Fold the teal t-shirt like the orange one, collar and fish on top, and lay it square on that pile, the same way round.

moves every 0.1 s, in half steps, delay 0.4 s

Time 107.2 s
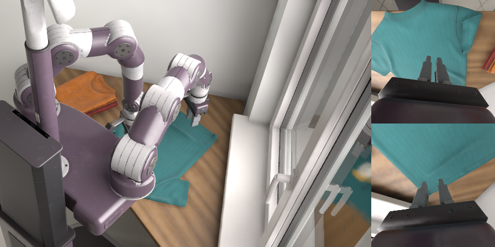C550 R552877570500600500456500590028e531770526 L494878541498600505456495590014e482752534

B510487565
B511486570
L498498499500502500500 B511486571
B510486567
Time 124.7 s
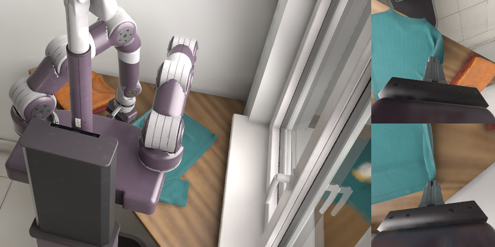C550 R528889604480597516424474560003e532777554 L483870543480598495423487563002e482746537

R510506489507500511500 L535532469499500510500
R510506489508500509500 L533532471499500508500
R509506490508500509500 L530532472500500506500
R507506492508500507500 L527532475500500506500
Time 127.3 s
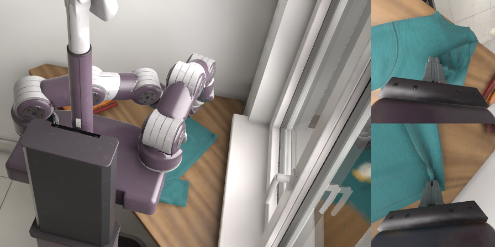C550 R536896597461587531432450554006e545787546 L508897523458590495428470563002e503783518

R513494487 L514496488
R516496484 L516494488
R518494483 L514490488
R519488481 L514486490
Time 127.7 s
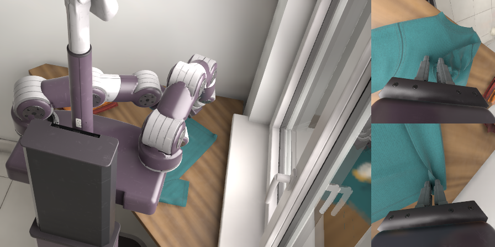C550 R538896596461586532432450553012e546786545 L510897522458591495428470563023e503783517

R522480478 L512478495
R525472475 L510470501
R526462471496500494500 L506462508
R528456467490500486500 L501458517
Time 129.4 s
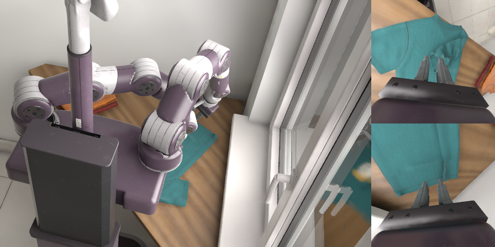C550 R553881581473594522427465559024e551766539 L515882525458591495428470563023e502772519

R499496496499500497500 L494498506499500497503
R503496490497500495500 L489500513497498495506
R504494489496500494500 L483500520496494492500
R504492487496500494500 L480500523497492489503
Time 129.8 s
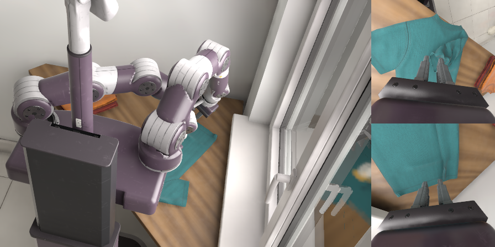C550 R553881581473594522427465559024e551766539 L515882525458591495428470563023e502772519

R506492483494498494500 L479502525496492486500
R507492479494500492500 L477504526496492486503
R509490480494500492500 L477506526494490485500
R508488482494500492500 L478506522494490485500
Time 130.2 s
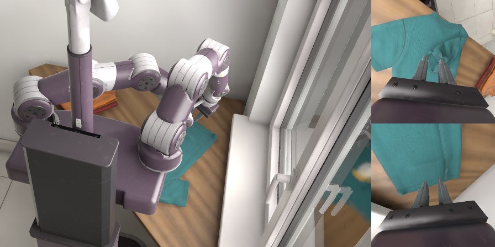C550 R554880579476595519426469559024e551764539 L512882529464593491424476561032e500769523

R507490479492500491500 L479510518496490486500
R507492479492500491500 L480514517498490487500
R506492483494500492500 L483518513500490487500
R505492485494500492500 L486522510500492487500
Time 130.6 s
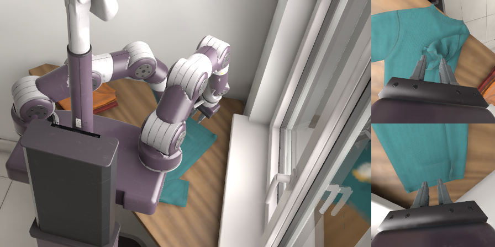C550 R556878575482597515424476560024e551760538 L508884534475596485418487556035e496766531

R504492487496500494500 L489522507501494490500
R504494489497500497500 L491518503500494494500
L494508500
hold
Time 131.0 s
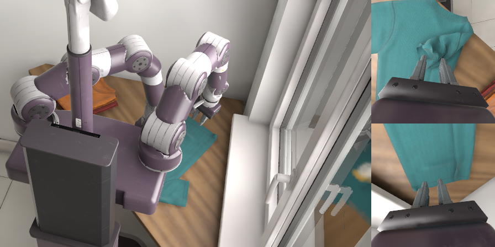C550 R558877571487599511423484562024e550757538 L504888537485597483414496550035e493766536

hold
hold
L499504497
L499510497
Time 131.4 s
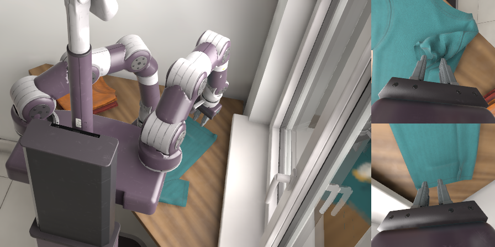C550 R559877570489599509423485562024e550757538 L503891538488598482412498548035e492768538

L499516497
L501520498
L501522498
L499520497
L501516498
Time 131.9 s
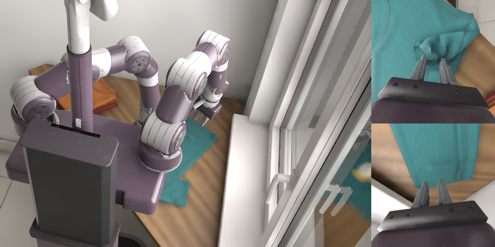C550 R558877570489599509423485562024e550757538 L503893538488598482412498548035e493770538

L501512498501500498495
L501506498
L501502496500500500490
L503498497
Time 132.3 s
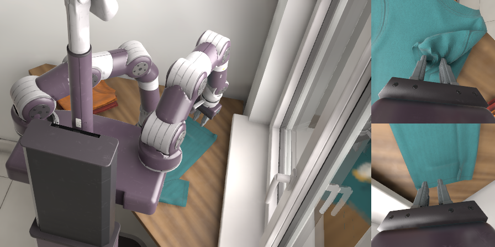C550 R558877570489599509423485562024e550757538 L504897538488598482412498548035e493774538

L505498497500500500493
L503498497
L504498495501500498494
L504498495
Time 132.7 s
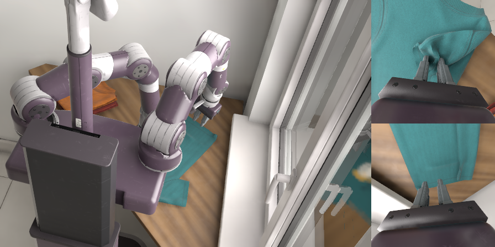C550 R558877570489599509423485562024e550757538 L505899537488598482412498548025e494776538

L503500497500500500496
L503500497
L504498495
hold
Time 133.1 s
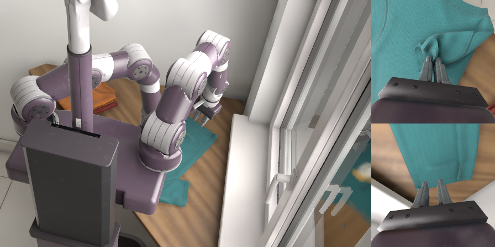C550 R558877570489599509423485562024e550757538 L506899537489598483412498548012e494776537

hold
L500498500500500500495
hold
hold
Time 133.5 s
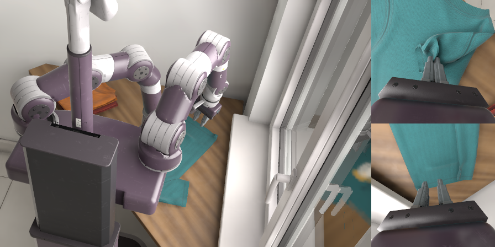C550 R558877570489599509423485562024e550757538 L507899536488598482412498548006e495776536

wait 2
L501498496503500497500
L504498495
L504498493506500496500
L504500493506500494500
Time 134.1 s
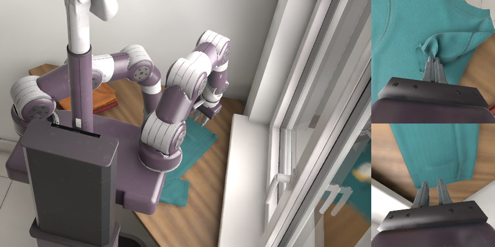C550 R558877570489599509423485562024e550757538 L507899536488598482412498548003e495776536

L504500495506500496500
L503500499503500497500
L500502500
L498504499501500498500
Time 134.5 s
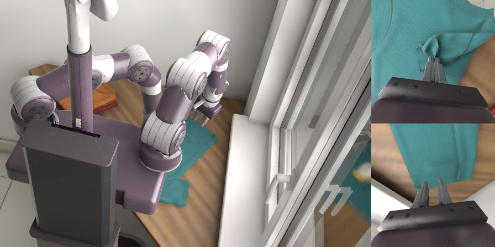C550 R558877570489599509423485562024e550757538 L508898535491599486412499548003e495775534

hold
hold
hold
L503502497500500500510
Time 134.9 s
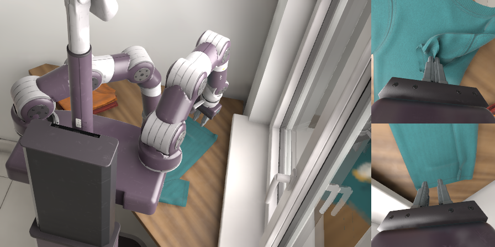C550 R558877570489599509423485562024e550757538 L509899535493599487412500548003e495775534

L506500494500500500515
L506500494
L504500495500500500506
L504500495
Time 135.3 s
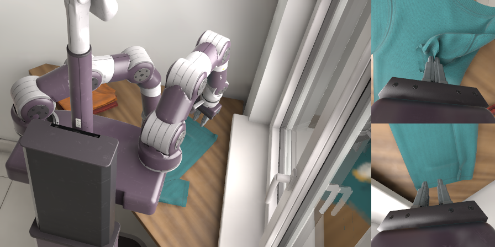C550 R558877570489599509423485562024e550757538 L509899535493599488412500548013e496775534

L504500495501500498506
L504500495
L504500495500500500506
L506500496
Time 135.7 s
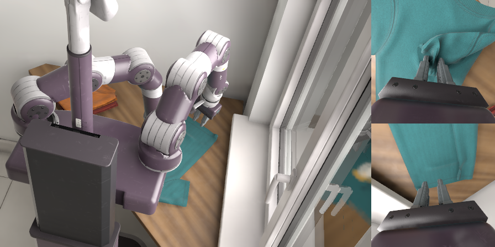C550 R558877570489599509423485562024e550757538 L511899534493599488412500548024e496776533

L506500496500500500506
L504500495
L504500495500500500507
L506500496
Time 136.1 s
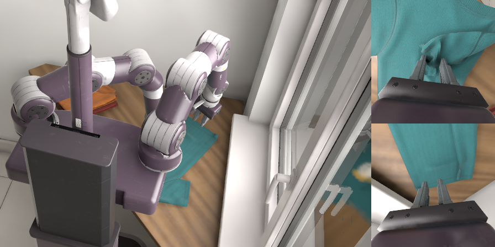C550 R558877570489599509423485562024e550757538 L512899533493599488412500548036e497776532

L506498496
L503494497
L501490498
L497480501
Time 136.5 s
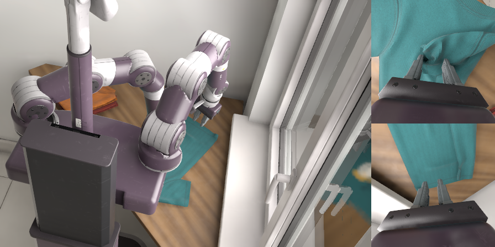C550 R558877570489599509423485562024e550757538 L513899533493599488412499548049e497776531

L495470503
L492462506
L491456510
L487454515
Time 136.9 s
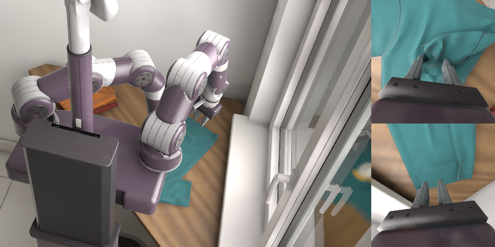C550 R559877570489599509423485562024e550757538 L514897532493599488412500548049e497774530

L486456517
L491472510
L495490503
hold
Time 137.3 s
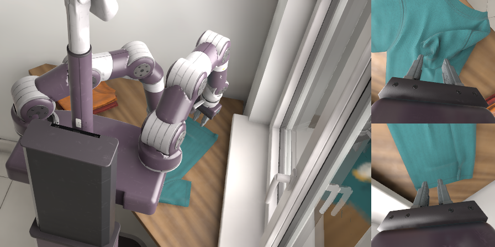C550 R558877570489599509423485562024e550757538 L512888535493599488412500548049e495766532

hold
R493498496499494497500 L494498506500498500500
R487498494499490497500 L491496516501494498497
R483498494501488498500 L486494523503492499500
R482498492501484498500 L484494529502492501500
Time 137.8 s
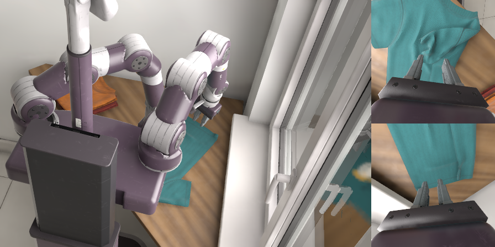C550 R559877570489599509423485562024e550757538 L511885536493599488412500548049e493762533

R480498489501482498500 L483494534502490501500
R478496491501480498500 L479494537503490499500
R474498489501476498500 L476492541504488499500
R470498488499474497500 L475492544504486499496
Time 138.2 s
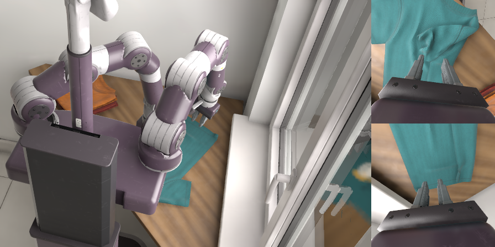C550 R557877569489599508419487557024e549756539 L509884539494599488410500545046e492762535

R468498488499474497500 L476492549504486499500
R469498486501472498503 L474492553502486501495
R469498486501470496500 L471490556502484501500
R466498487501468496500 L471490556504484499500
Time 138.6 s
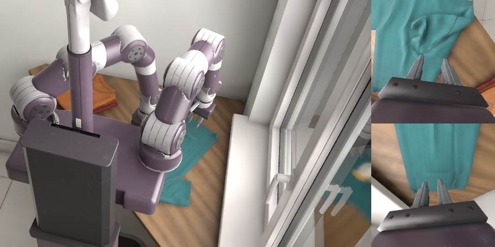C550 R551877567490599507410488541024e545755539 L505883549495599490407499536046e487760542

R464498486499468497500 L471490558506484500500
R465498484499468497500 L470488560504484499496
R465498484501468496500 L468488559504482499500
R464498486501468496500 L468490559504482499500
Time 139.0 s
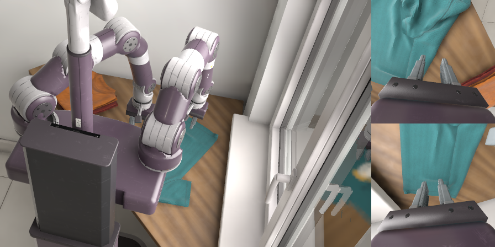C550 R545877564491600505403491521027e540754539 L499882560497599490403499525039e481759550

R465498484499468496500 L470490560504482501500
R467498485499468496500 L471490558504484501496
R467498485501468498500 L471490558504484499500
R466498487501468498500 L469490555504484499500
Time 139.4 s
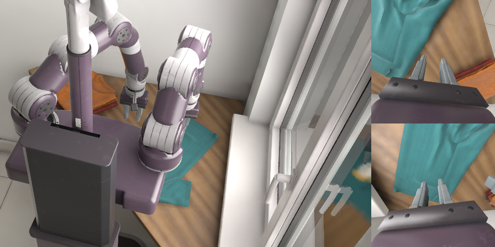C550 R539877562493600503400493500027e536753539 L494880572498600493401499515035e476759555

R466498487499470497500 L470490553504484499500
R468498488499470497503 L473492552504484501496
R472498489501472498500 L475492551504486501500
R475498488501474498500 L476492547504486499500
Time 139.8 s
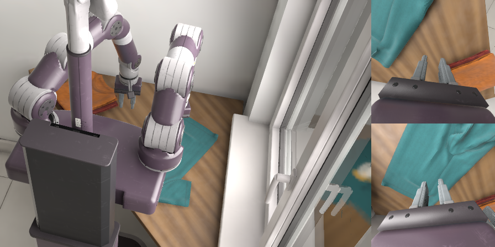C550 R531877559495600501404496473027e528752539 L487878586499600495400499500031e468759562

R475498488501476498500 L478492541504488499500
R476498490501478498500 L481490540504488499500
R480498491499482497500 L483492534504490501500
R482500492499484497500 L484494530502492501497
